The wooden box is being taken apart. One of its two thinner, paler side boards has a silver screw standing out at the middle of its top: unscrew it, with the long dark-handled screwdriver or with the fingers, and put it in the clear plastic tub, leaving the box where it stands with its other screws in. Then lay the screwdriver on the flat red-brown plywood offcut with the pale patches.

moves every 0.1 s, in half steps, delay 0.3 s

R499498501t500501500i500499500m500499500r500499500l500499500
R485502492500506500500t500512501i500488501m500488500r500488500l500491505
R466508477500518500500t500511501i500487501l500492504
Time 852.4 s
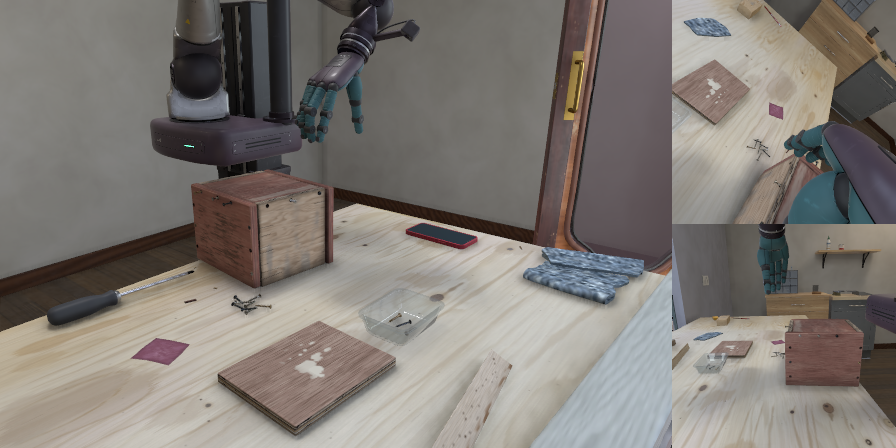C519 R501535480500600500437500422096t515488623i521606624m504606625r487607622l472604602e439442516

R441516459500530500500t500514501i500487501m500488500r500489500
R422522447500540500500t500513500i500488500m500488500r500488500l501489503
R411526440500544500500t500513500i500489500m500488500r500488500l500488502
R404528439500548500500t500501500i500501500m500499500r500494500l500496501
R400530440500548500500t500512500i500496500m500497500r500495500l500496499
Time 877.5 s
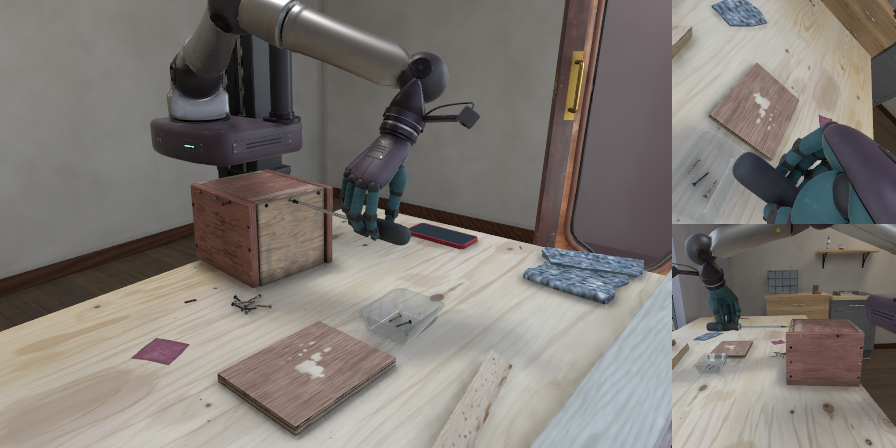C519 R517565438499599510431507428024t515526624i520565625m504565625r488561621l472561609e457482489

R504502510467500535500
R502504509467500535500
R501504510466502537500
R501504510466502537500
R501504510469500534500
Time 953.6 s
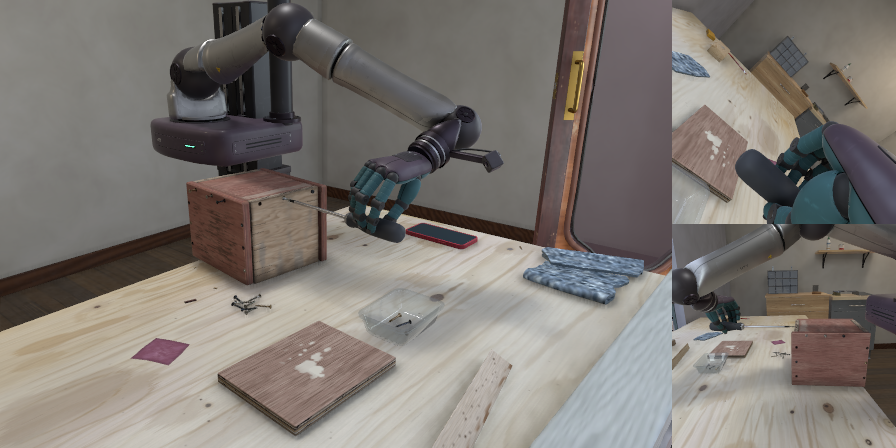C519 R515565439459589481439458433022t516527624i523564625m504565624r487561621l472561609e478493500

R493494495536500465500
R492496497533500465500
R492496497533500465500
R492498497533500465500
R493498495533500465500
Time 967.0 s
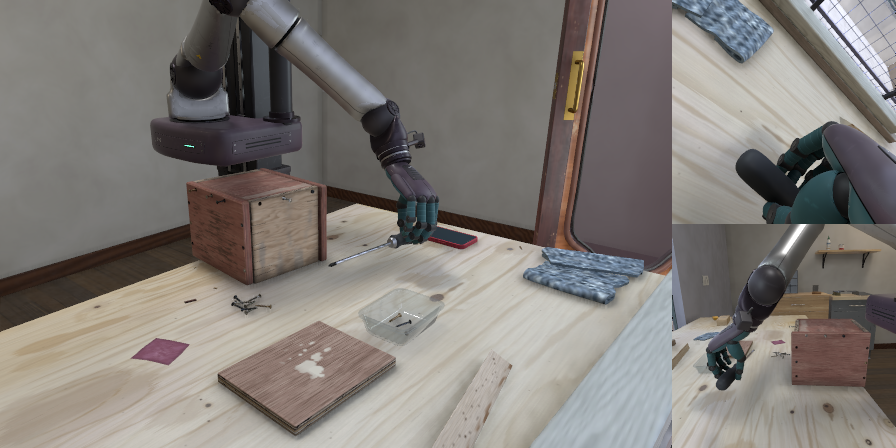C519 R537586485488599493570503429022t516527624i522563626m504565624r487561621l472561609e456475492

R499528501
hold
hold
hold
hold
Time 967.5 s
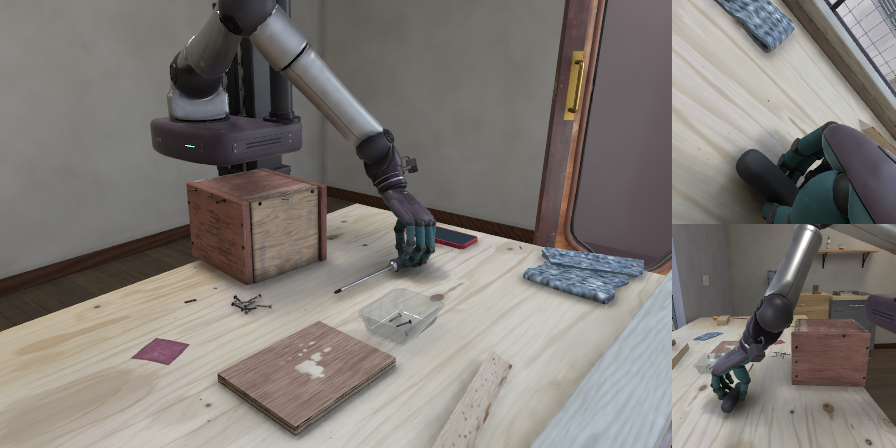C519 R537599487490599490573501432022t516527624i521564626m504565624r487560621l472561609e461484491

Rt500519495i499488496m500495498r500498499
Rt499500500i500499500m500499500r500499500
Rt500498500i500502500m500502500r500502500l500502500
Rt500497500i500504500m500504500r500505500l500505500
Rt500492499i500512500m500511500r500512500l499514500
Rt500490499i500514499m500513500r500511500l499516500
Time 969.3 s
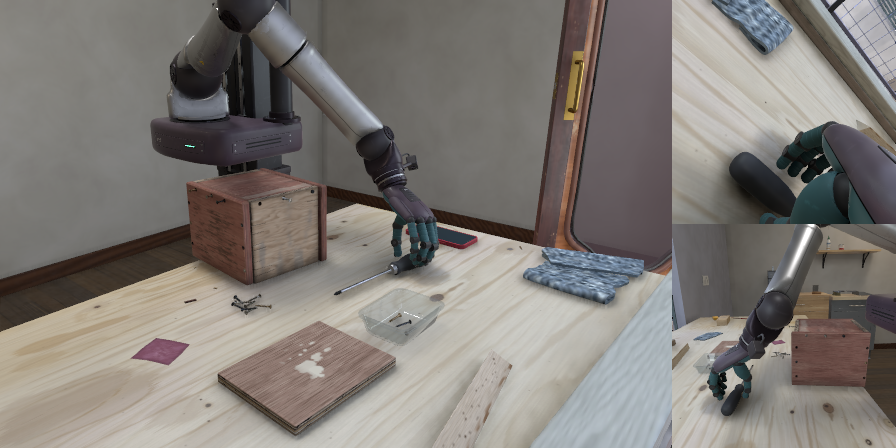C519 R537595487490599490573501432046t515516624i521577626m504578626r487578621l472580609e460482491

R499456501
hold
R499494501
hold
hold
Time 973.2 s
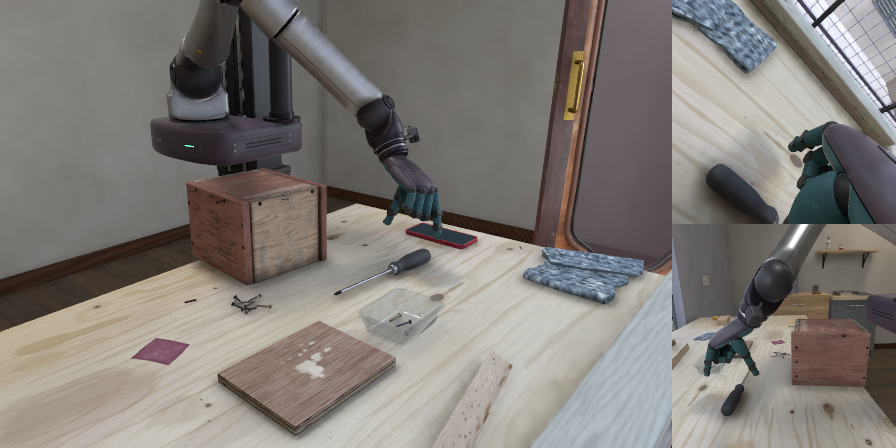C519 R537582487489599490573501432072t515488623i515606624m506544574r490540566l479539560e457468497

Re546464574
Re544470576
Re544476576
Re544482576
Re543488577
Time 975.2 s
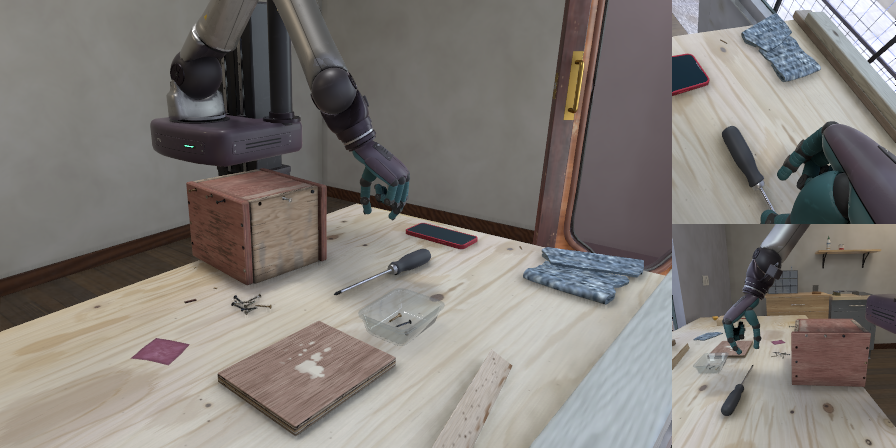C519 R520571480489598515596515477019t515521625i515567626m506544574r490540566l479539560e466451525

R451470482525460513500t501514497i502490497m500500498r500501498l500500499
R453470484523460514500t499498502i498510503m500500501r500500501l500500501e509532465
R454470485523460514500t500501500i500501500r500499500
R455470487522460515500t499494502i498509502r500500501
R457470488522460515500i499505501
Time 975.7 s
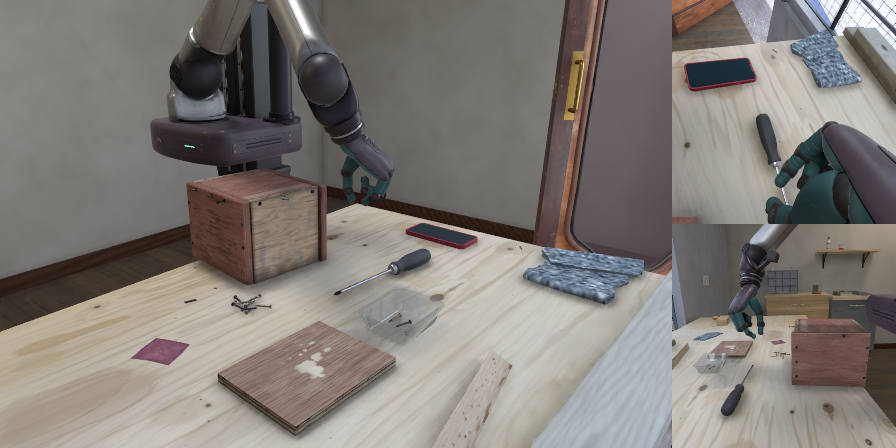C519 R510564476476593527597523509001t516534622i517555623m506544573r490541565l479539559e464454517

R455470489520460517500
R455470489519460518500
R455470489517460519500
R455474492516460521500
R448490499515466519500
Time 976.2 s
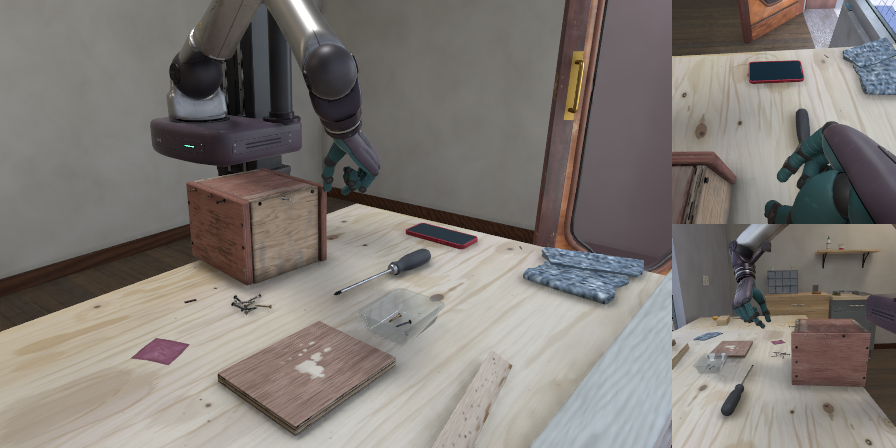C519 R498557473455584531585529544011t515528624i515565625m506544574r490541566l478539559e465462509

R444510507511472515500e516522494
R448526512507484510500
R461530514
R477522510
hold
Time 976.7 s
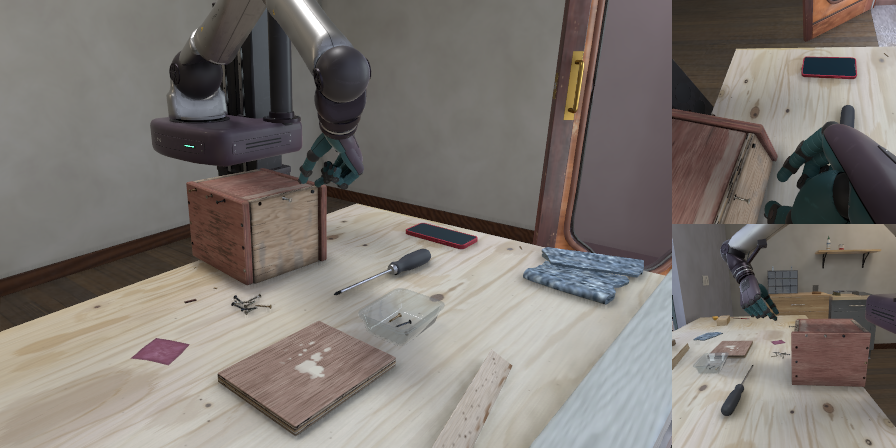C519 R487556472439574526568534565011t515528624i515565625m506544574r490541566l478539559e468467507

hold
hold
R498504507490500509500t500501500i500499500
R498508510479500519500t501507499i501494499m500500499r500500499l501500499
R498512513472500526500t500501500i500499500m500499500r500499500l501500500
R499514514472500528500t501508498i501493498m500500499r500500499l500500499
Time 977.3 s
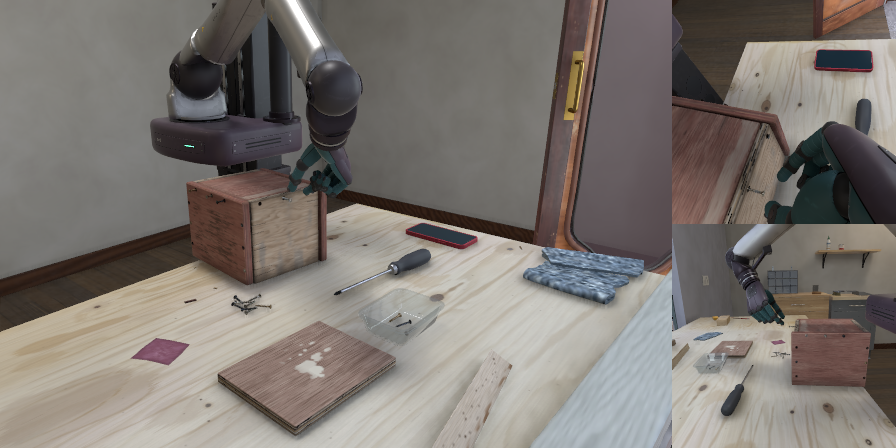C519 R484559473437574526567534566011t515528624i515565625m506544574r490541566l478539559e468467507

R498514513470500530500t500499500i500501500m500500501r500500501l500500501
R498514513470498530500
R495514513470498530500
R495514513470500530500e543512547
R494514511470500530500
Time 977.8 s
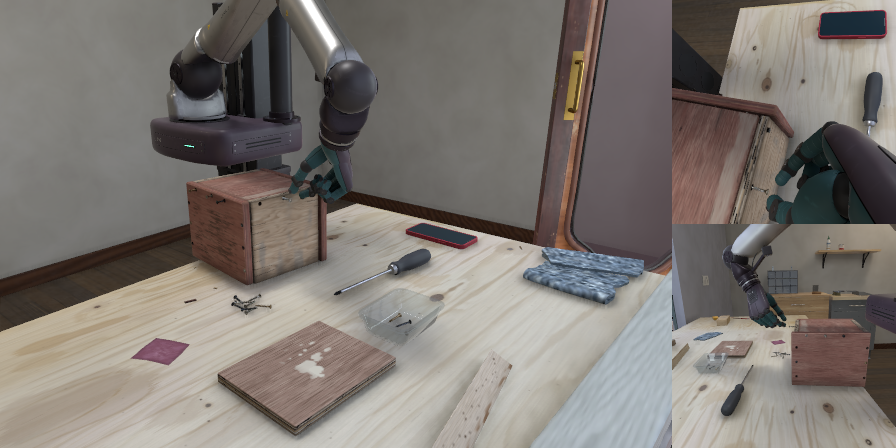C519 R484561474426565514560556558002t516534623i516559624m506543574r490540565l479539559e473465514

R494512508470500530500e536516537
R491512505472500528500e526514525
R490512504472500528500e518512516
R490510504476500524500e515512513
R493508504481498520500e512512511
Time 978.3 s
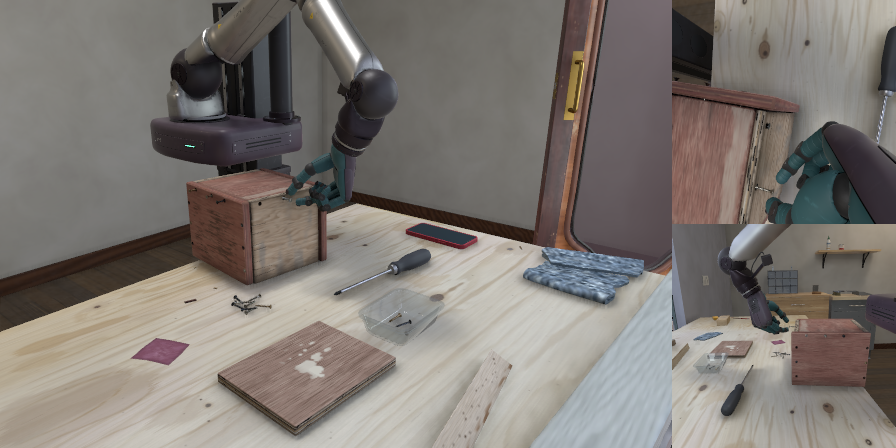C519 R482564476412547500543580541006t515531624i516562625m506544575r490540566l479539560e482467525

R494504503487498512500
hold
hold
hold
Rt500503501i500497501
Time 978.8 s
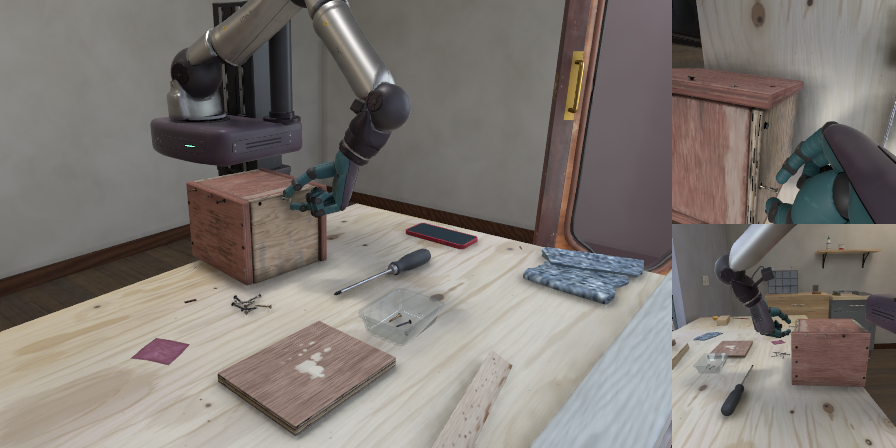C519 R480565476406533494530591529006t515531624i516562625m506544575r490540566l479539560e485469527

hold
Rt500504500i500496500
Rt500506500i501493500
hold
Rt500505500i501494500
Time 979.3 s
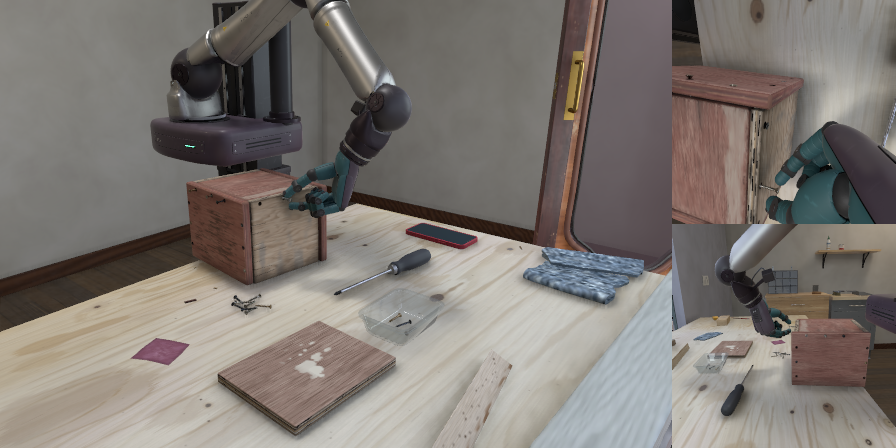C519 R480565476406532494529591528002t515534625i516559626m506544575r490540566l479539560e485469527

Rt500502499i500496499
Rt500506498i501492497m500500498r500500498l500500498
Rt500507497i501492496m500500497r500500497
Ri501493497m500500497l501500497
Rm500500497r500500497
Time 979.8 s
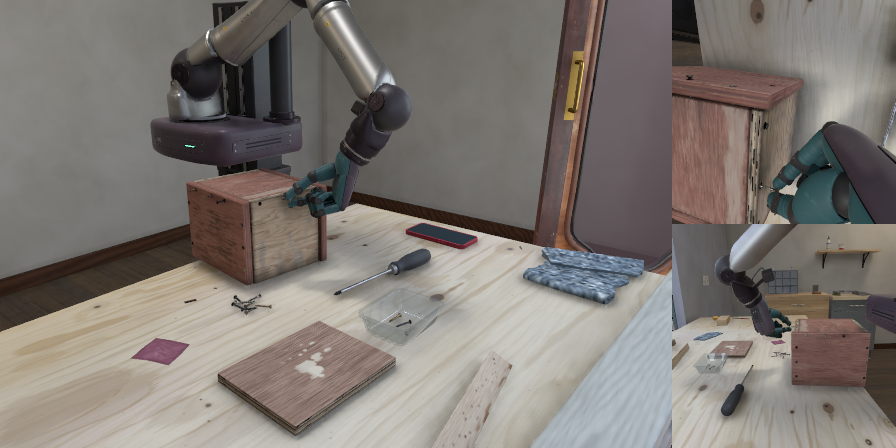C519 R480565476406532494529591528000t515537625i516554626m506544574r490540566l479539560e485469527

Rt501506498i501494498m500500497r500500497l501500498
R500498500501500499500i501493497m500500497r500500497l500500498
R500498500512502489500m500500497r500500497l500500498e475490469
R499496499524502478500m500500497r500501498l500501498
R497494497531502469500i501493498
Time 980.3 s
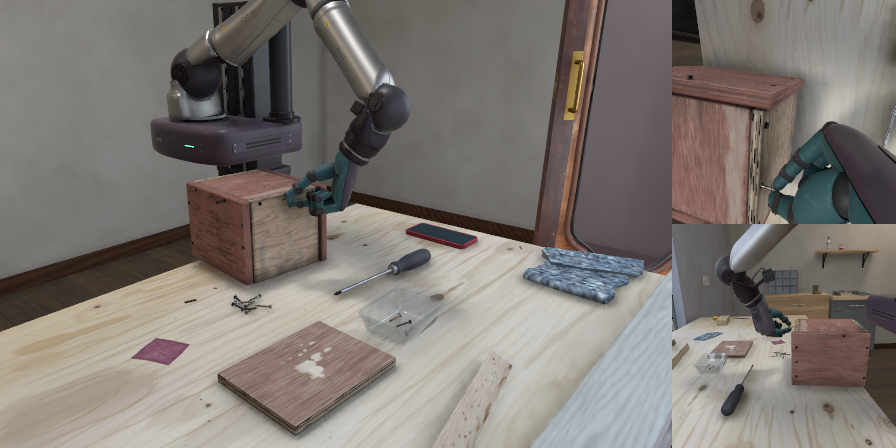C519 R480565476406532494529591528000t515538624i516555626m506544570r490540562l479539556e485469527

R497492497533502465500
R496492498533500465500t501507498r499501499l500501499
R494492497533500465500
R494494497534500466500
R494494497534502466500
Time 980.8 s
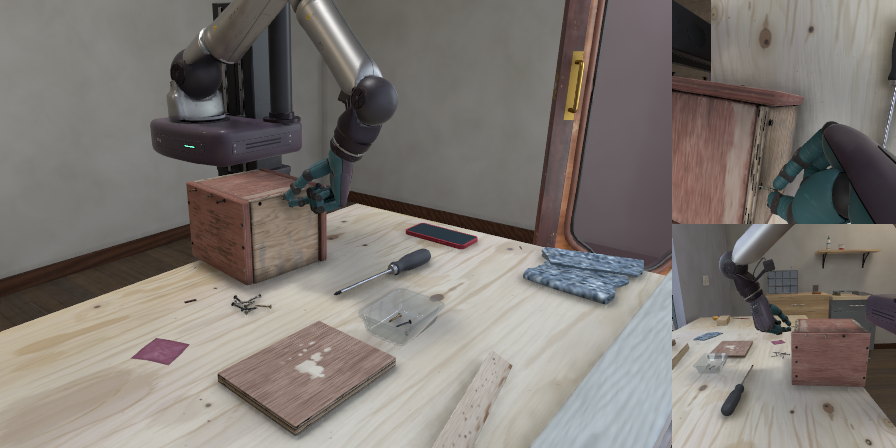C519 R480565476414551503546576545000t516537624i516555626m506544566r490541559l479541554e475464517

R496496496533502465500
R493496495533500465500
R493498495534500463500
R492498497536500465500t498506498m500501499
R493498495536500465500
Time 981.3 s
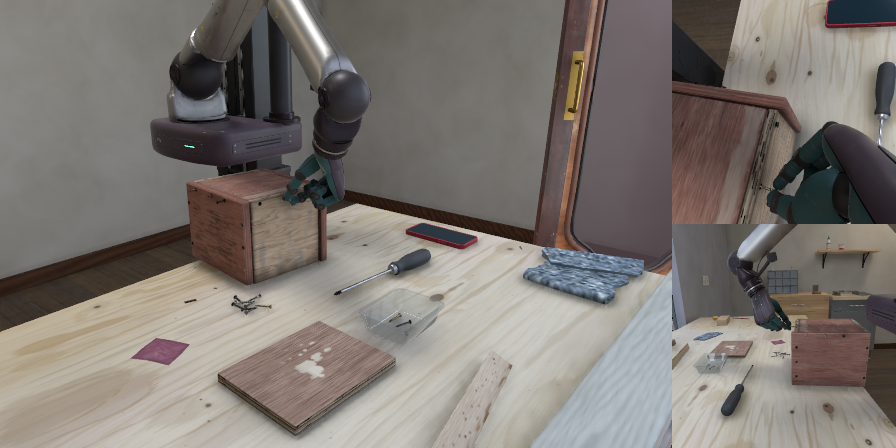C519 R480565476427567516561553559000t517538624i516555626m506544566r490542559l478541553e467463509

R493498495534500466500
R493500495533502465500
R493500498533502465500
R494500497533502465500e467542455
R494500497534500466500
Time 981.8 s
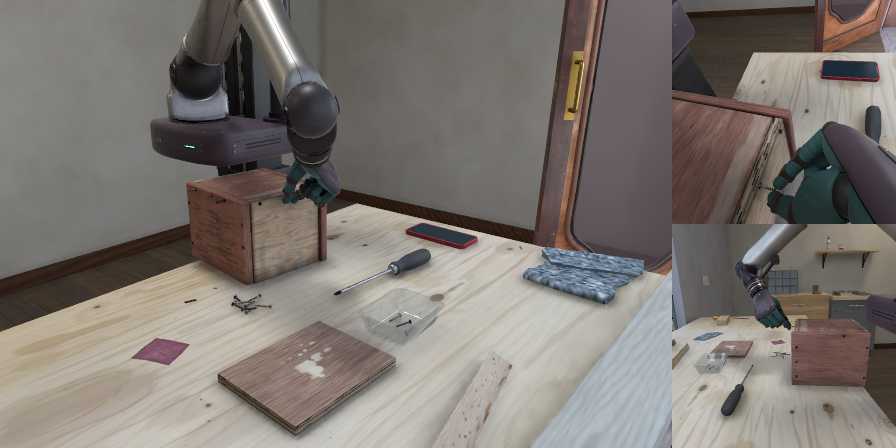C519 R480565475446577534570519569000t516538624i516555626m506545565r490542559l478541553e457467498

R494500497534500466500
R493502498534500466500
R493502498533500465500
R493502498533500465500
R494502497533500465500
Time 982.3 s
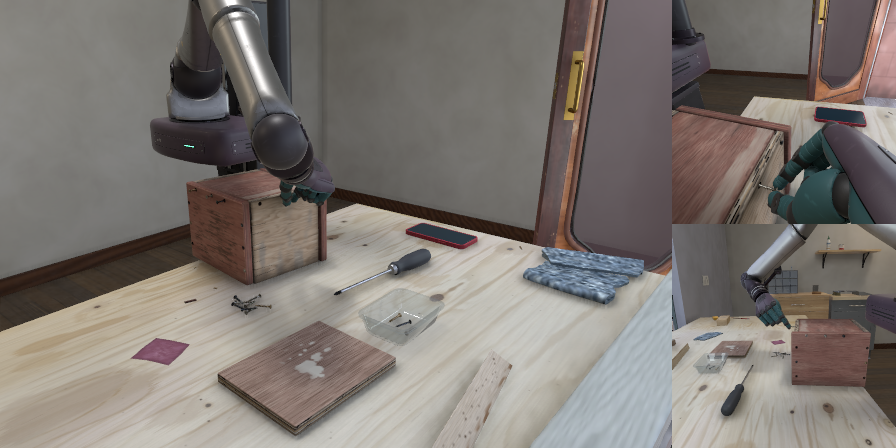C519 R480565475468577555570480568000t515538624i516555626m506545565r490542559l478541553e447478487

R494502497531500469500
R496502498522500477500
hold
hold
hold
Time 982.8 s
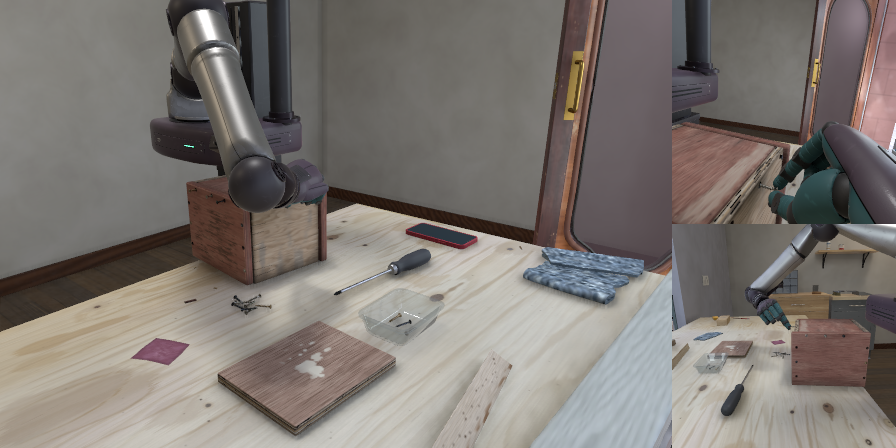C519 R479565475485568572562450560000t515538624i516556626m506545565r490542559l478541553e441490480

Rt500504499i501493498
Rt500501500i500498500
Rt500499500i500501500
Rt500497500i500503500
Rt500495500i500505499
Rt500494500i499506499m500499503r500499503l500499502
Rt500496500i499504499m500499504r500498503l500498503
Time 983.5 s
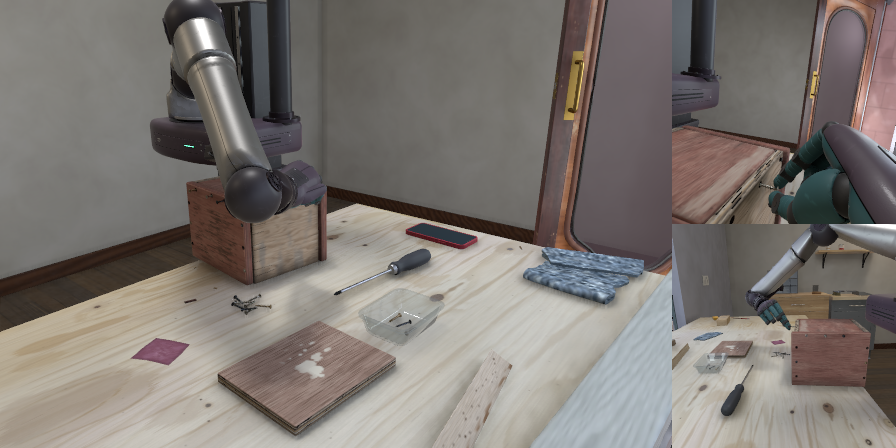C519 R479565474486567573561448559000t515537624i516558626m506545565r490542559l478541553e440491479

Ri499501500m500500503r501498504l500499502
Rm500500502r500499503l500500502
Ri500499500m500500502r500500502l501500502
Rr500500502
Rm500500502l500500502
Rm500500502r500500502l500500502
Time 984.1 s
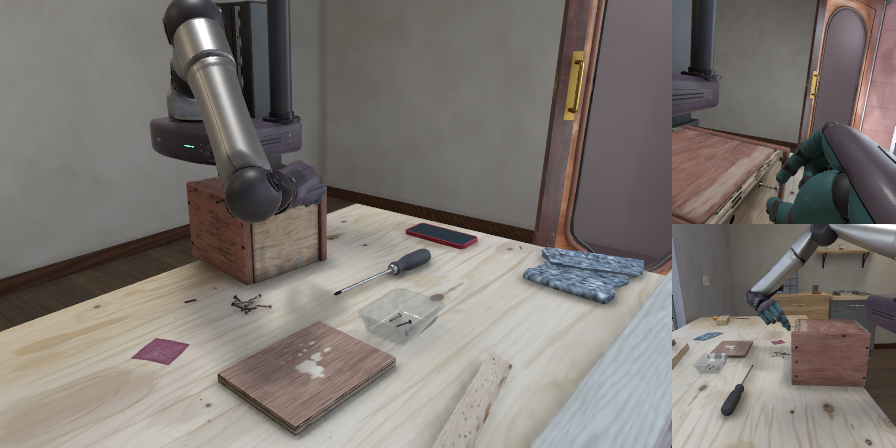C519 R479565475486567573561448559006t515532624i515562626m507544569r490539563l478540556e440491479

Rm500500502r500501501
Rm500500502r500501501l501499501
Rm500500502
R501498504
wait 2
R504496507489500512500e518480511
R505494509479500524500e527458521
R507494510470500533500e535440533
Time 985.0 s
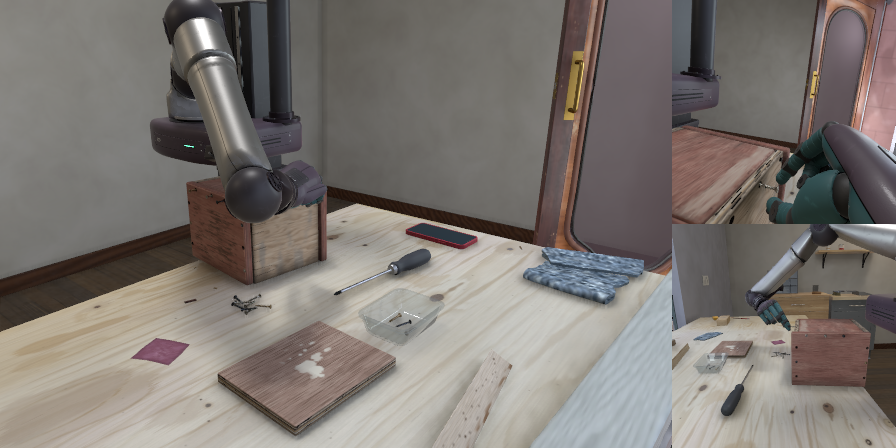C519 R479565475486567573561448559006t515532624i515562625m507544574r490540566l479539560e440491479

R505494509466500534500
R504496507466500534500
R504496507466500534500
R504496507466500534500
R505496509466500534500
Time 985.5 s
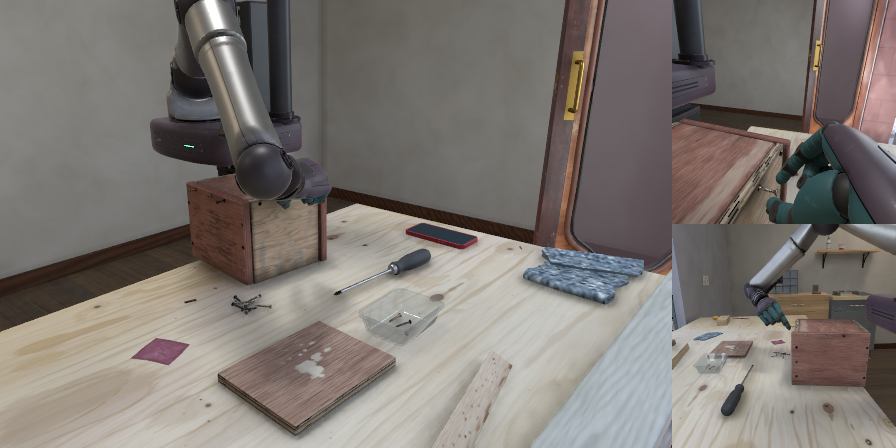C519 R480565475473574561569470566006t515532624i515562625m507544574r490540566l479539560e446480485

R505498506466498534500
R507498507466498534500
R505500506466498534500
R505498509466500534500
R504500507466500534500e549476550
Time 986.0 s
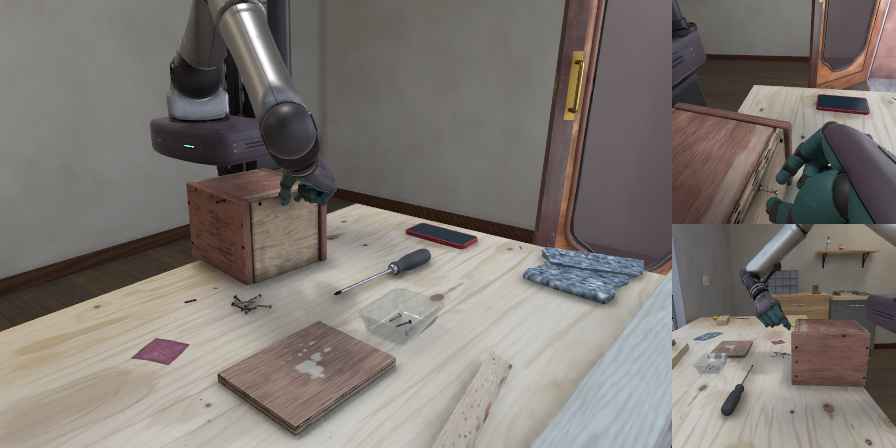C519 R480564476456578544572501569006t515532624i515562625m507544574r490540566l479539560e452472492

R505500509466500534500
R504502507466500534500
R504500507467500535500
R504502507467500535500
R505502506466498534500
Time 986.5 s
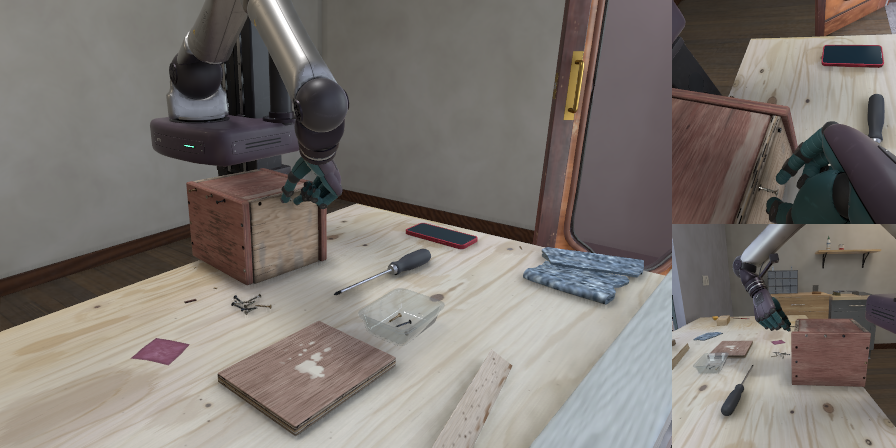C519 R480565476436573525567536565006t515532624i515562625m507544574r490540566l479539560e461465502

R504502507466498534500
R503502506466498534500
R503504506466500534500
R504506504466500534500
R503506506466500534500e556528547
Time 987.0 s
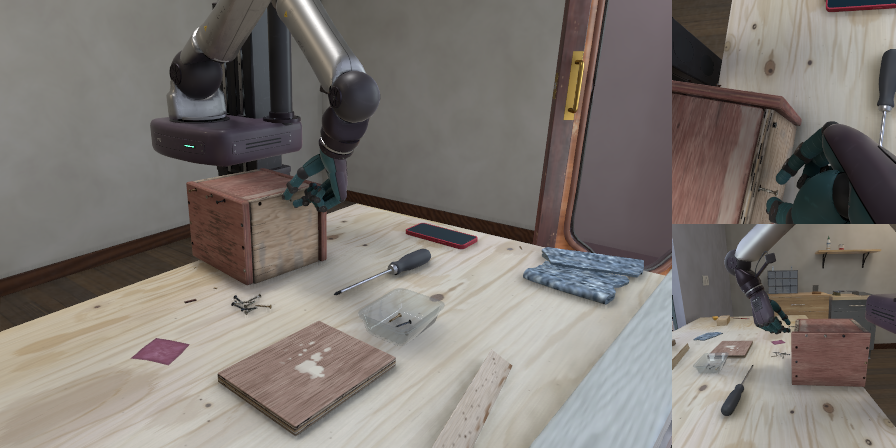C519 R481565476419558509554566552006t515532624i515562625m507544574r490540566l479539560e470463512

R501504504469500534500
R500502503478500523500
hold
R499498501496498504500
hold
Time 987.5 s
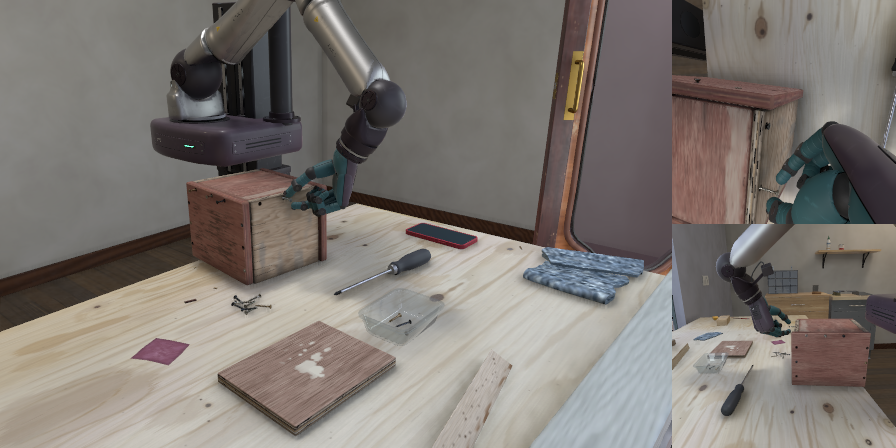C519 R481565477406535496532589531006t515532624i515562625m507544574r490540566l479539560e482468523

R499500501
hold
R496502498
R496502498
hold
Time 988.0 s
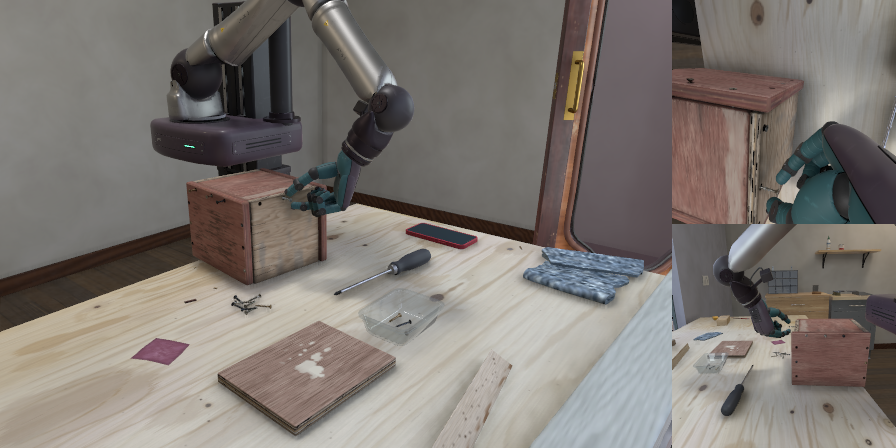C519 R481565477405531494529591528006t515532624i515562625m507544574r490540566l479539560e483469524

R497500500
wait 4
R497500500
R496500498
hold
hold
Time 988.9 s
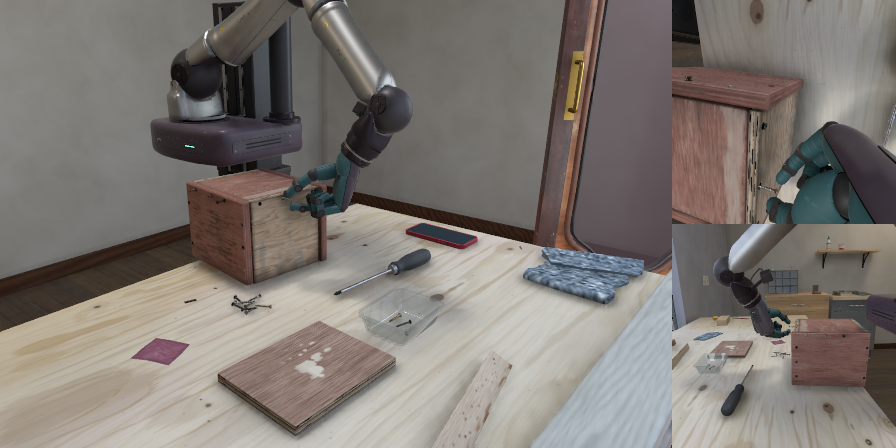C519 R481565476405531494529591529006t515532624i515562625m507544574r490540566l479539560e483469524

hold
hold
R498498504500500497500
R500496506
hold
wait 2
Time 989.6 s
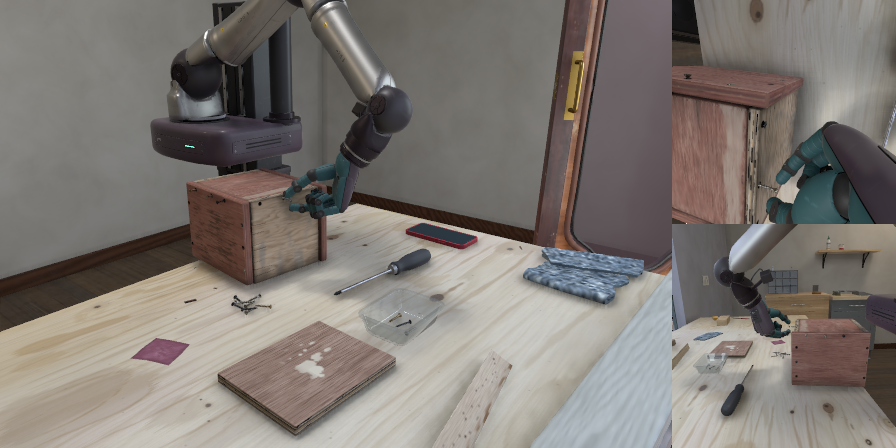C519 R480566476405532495529591529006t515532624i515562625m507544574r490540566l479539560e483469524

hold
Rt501504500i501495500
hold
Ri500495500
Rt500503500i500495500
Rt500503500i501495500
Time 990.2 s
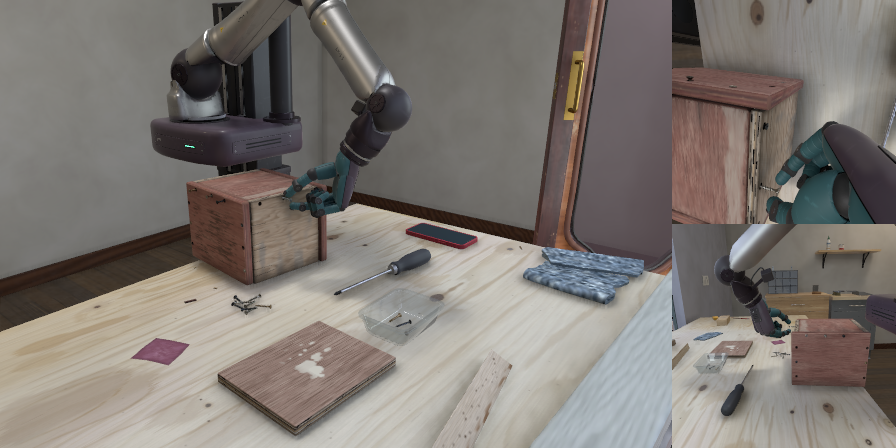C519 R481565476406533495530591529003t515534624i516560626m507544574r490540566l479539560e482468524

Ri500498500
Rt499500500i501496499
Rt500504498i501492497m500500499r500500499l500500499
Rt501507497i502490496m500500497r500500497l500500497
Rt501507498l501500497
Rt501507498m500500497r500500497
Rt501505499i501492498m500500497r500500497l501501497
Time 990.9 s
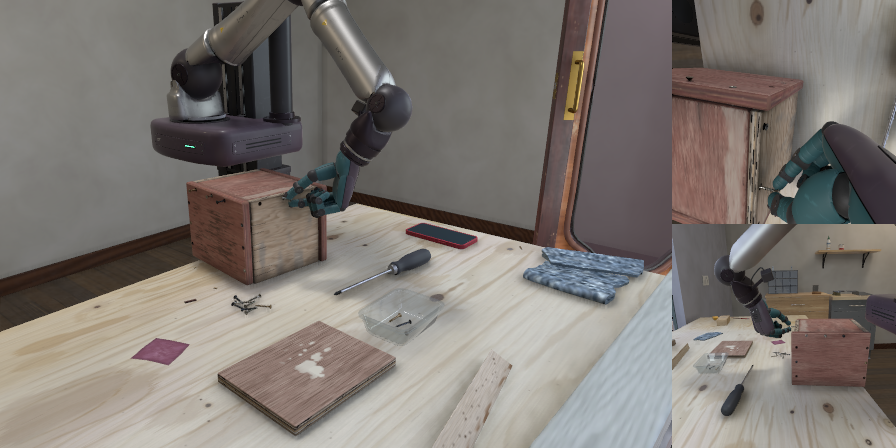C519 R481565476406533495530591529000t515537624i516554626m507544573r490540565l479539558e482468524

Ri500493498m500500497
Rm500500497r500500497l500500498
Rm500500497r500501498l500501498
Ri501492497m500500497
R497498500506500495500t500507498i501491497r499501498
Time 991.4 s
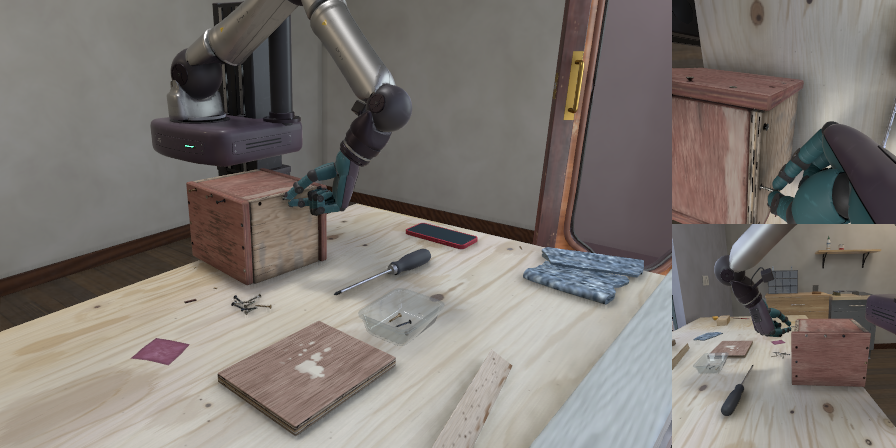C519 R481565476406533495530591529000t516538624i516554626m507544568r491540560l479540554e482468524

R496496498516500482500m500501498l500501499
R494494497527500473500m500501498r499501498
R494492497531500466500l500501499
R494492497533500465500
R496492496534500463500
R493494495534500463500i502491497r500501499l500500499
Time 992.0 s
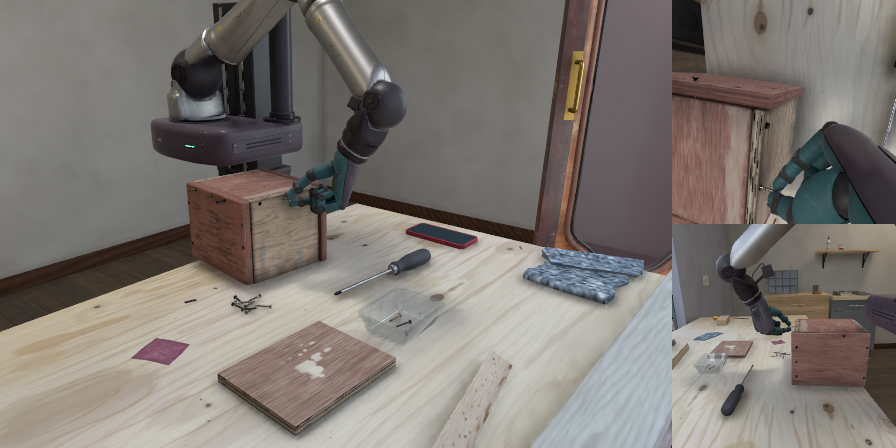C519 R481565476408540497536586535000t516538624i516554626m507545564r490541558l479541552e479466521

R493496495534500463500e457500453
R493496495533500465500
R493496495533500465500
R493496495536500465500
R493498495536500465500
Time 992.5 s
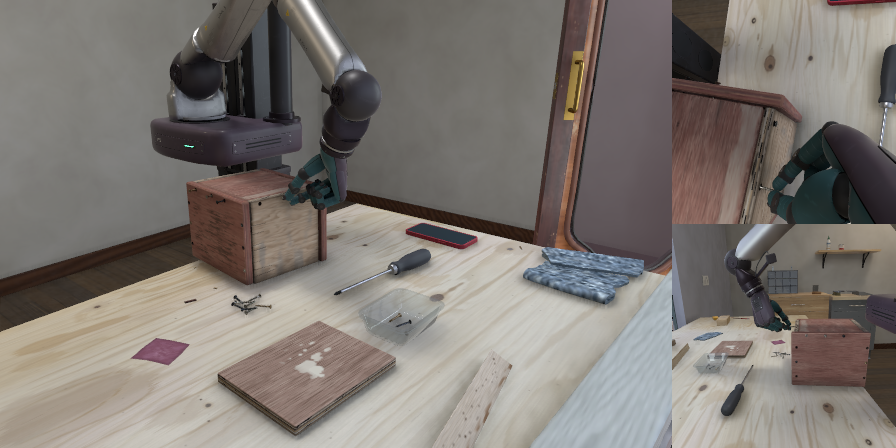C519 R480565476423563511557560556000t516538624i517554626m507545564r490542556l478542551e467463510

R493498495536502465500
R493500495534502463500
R493500495534500463500
R493500495534500463500
R493500495534500463500e465544453
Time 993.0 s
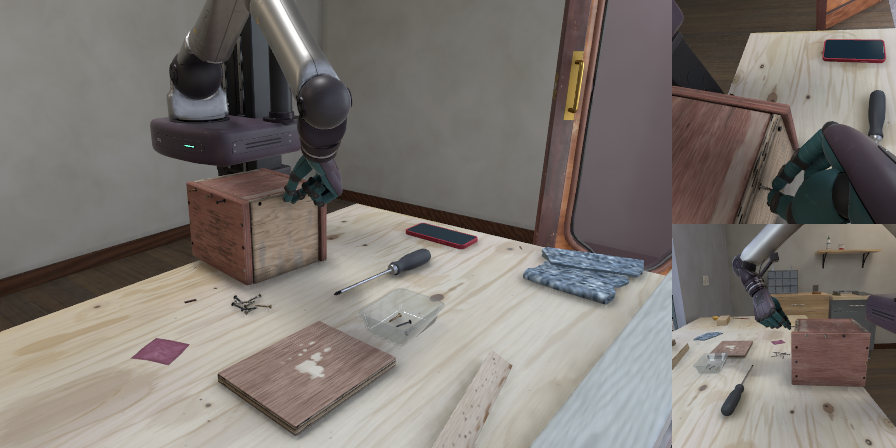C519 R480564476440575529568529567000t516538624i517554626m507545564r490542556l478542551e457466499

R493502495534500463500
R494502497533500465500
R494504497534500466500
R494504497534500466500
R494504497536500465500
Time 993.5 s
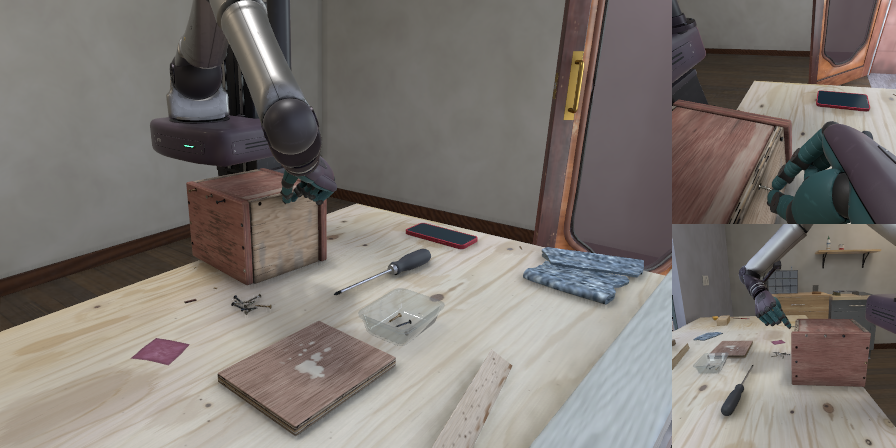C519 R480564475459579546572497570000t516538624i517554626m507545564r490542556l478542551e451472491

R494504497530500470500
R497504500518500481500
hold
hold
hold
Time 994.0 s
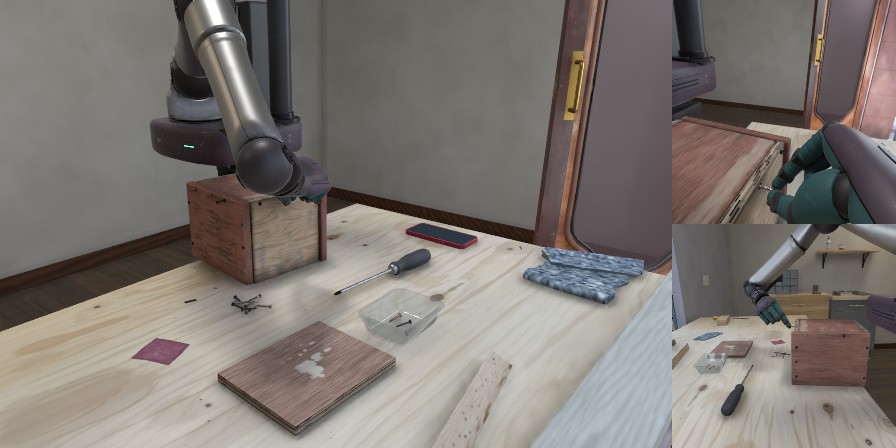C519 R479564475478572566566461564000t517539624i517555626m507545564r490542556l478542551e443486482

R500498503
hold
hold
hold
R500498503
hold
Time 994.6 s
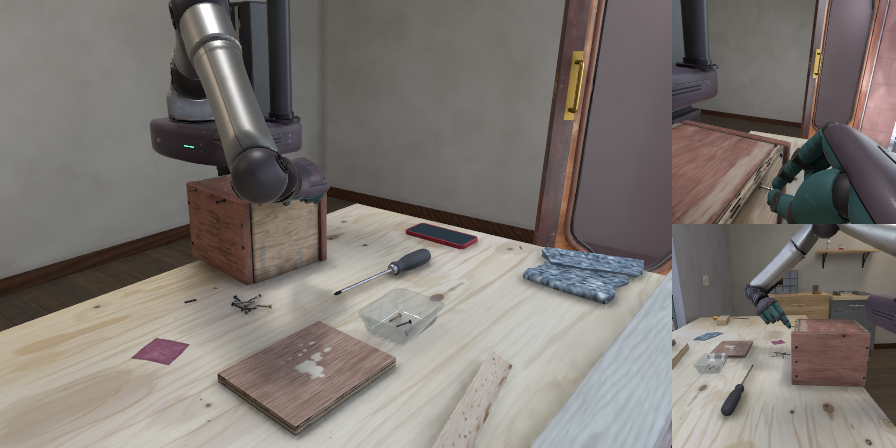C519 R479564475480572567565459564000t516539624i517554626m507545564r490542556l478542551e443486482

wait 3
Rt500502499i500495498
Rt501500500i500501500
Rt500498500i500502500
Rt500496500i500504500
Rt499494500i499507499m500499503r500499502l500499501
Rt499494500m500500502r500497503l500500503
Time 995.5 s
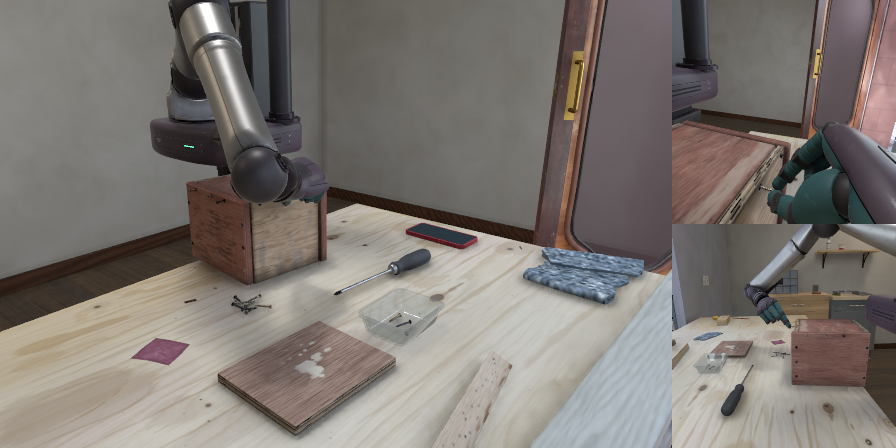C519 R479564475480572567565459564000t516538624i517555626m507545564r490542556l478542551e443486482

Rt499498501i499504500m500499507r500499506l500499503
Rm500500505r500499504l501498506
Rm500500503r500500503
Rm499500502r500500502l500500503
Rm499500502r500500502l500500502
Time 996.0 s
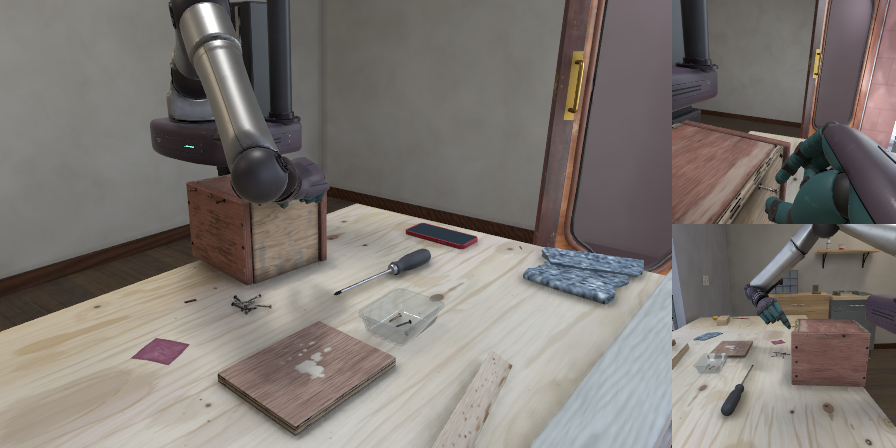C519 R479564475480572567565459564007t516531624i516562625m507544567r490540560l478541553e443486482

Rt500499500r500500502
Rm500500502r500500502
Rm500500502r500500502
hold
Rm500500501
Rm500500501
R501498504
hold
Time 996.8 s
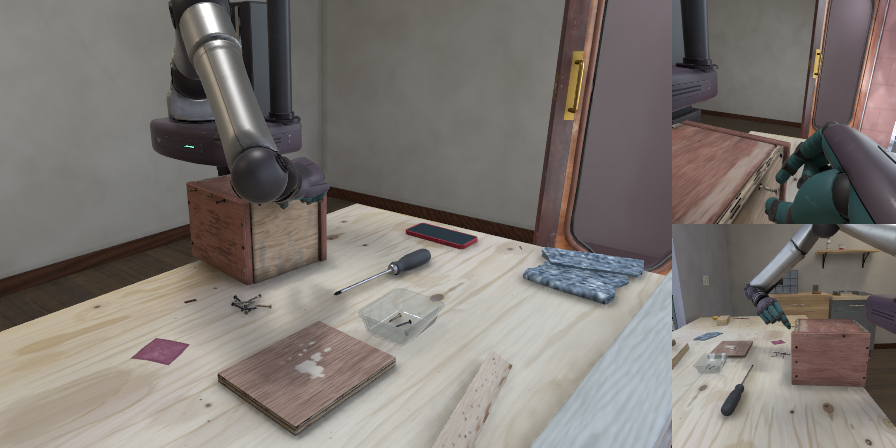C519 R479564475480572567565459564006t515531625i516562626m506544574r490540566l478539559e443486482

hold
R503500506488500511500
R505502506478500523500
R507500507469500531500
R505498509466500534500
R504496507466500534500
R504496507466500534500
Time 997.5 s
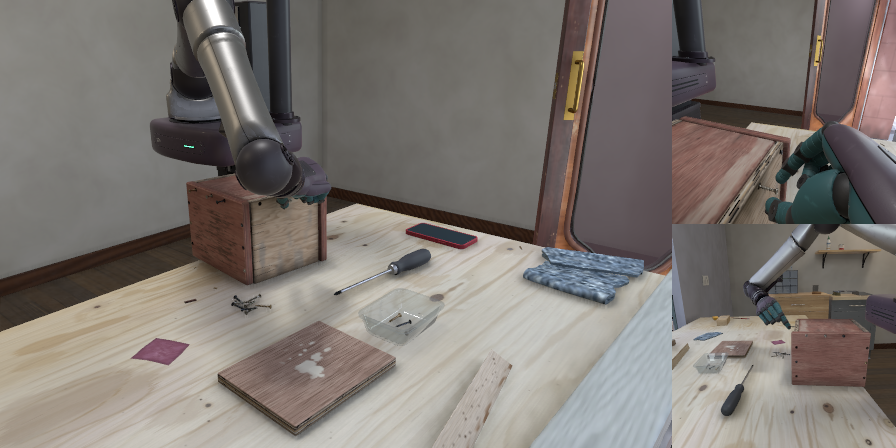C519 R480565475472575560569472567006t515531625i516562626m506544574r490540566l478539559e445481485

R505498506466500534500
R507498507466500534500e544462546
R505500509466500534500e547466549
R505500509466500534500
R505500509466500534500
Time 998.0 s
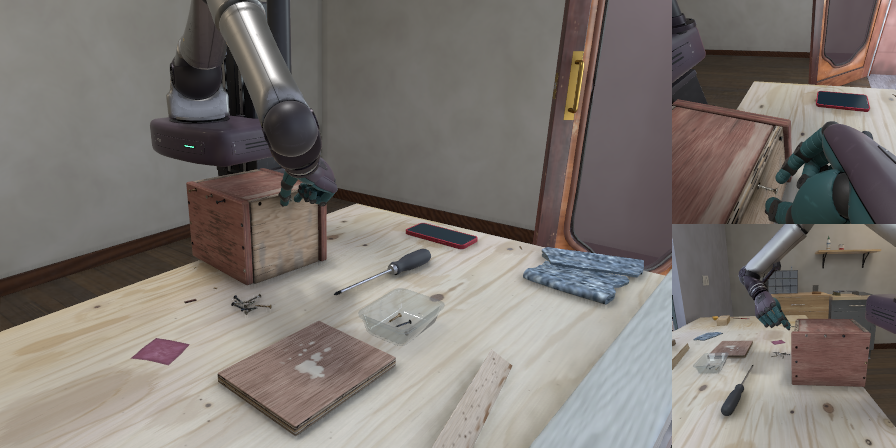C519 R480565475453578541572507569006t515531625i516562626m506544574r490540566l478539559e452470493

R504500507466500534500
R504500507466500537500
R504500507466500537500
R504502507466500534500
R504502504466500534500
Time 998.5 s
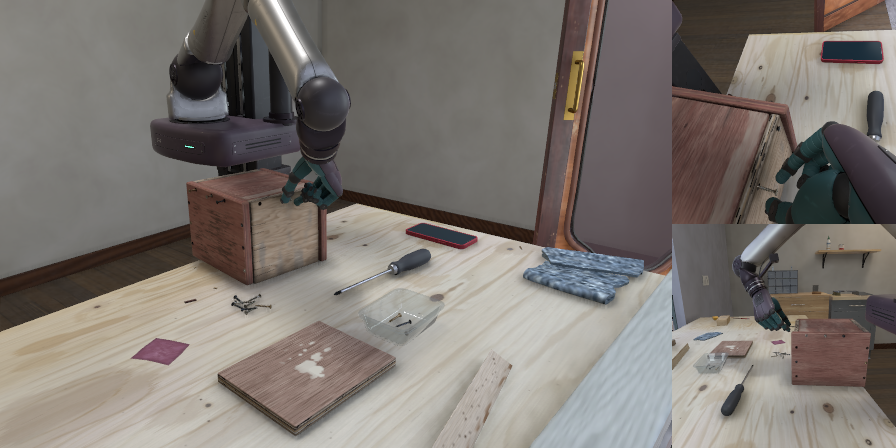C519 R480565476434571522566541563006t515531625i516562626m506544574r490540566l478539559e461464504

R503502506466498534500
R503502506467498535500e556510549
R503504506466498534500
R504504504466500534500
R504506504466500534500
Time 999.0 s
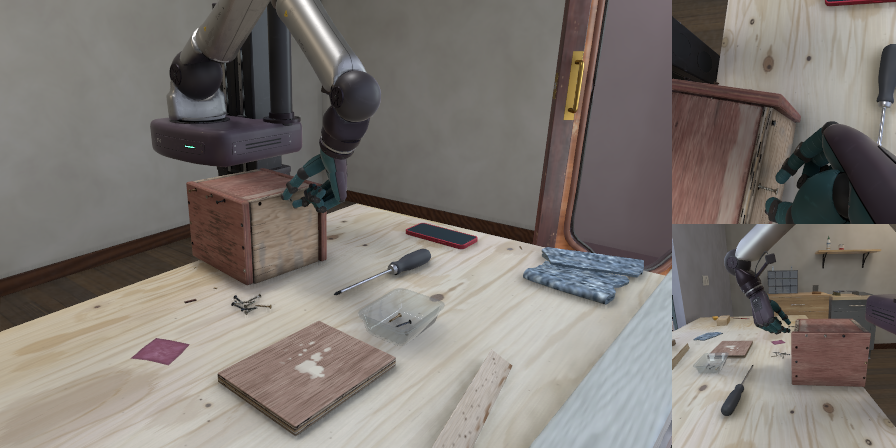C519 R481565476417555506551571549006t515531625i516562626m506544574r490540566l478539559e471464513

R501506504467500532500
R501504504476500524500
R500500503
hold
hold
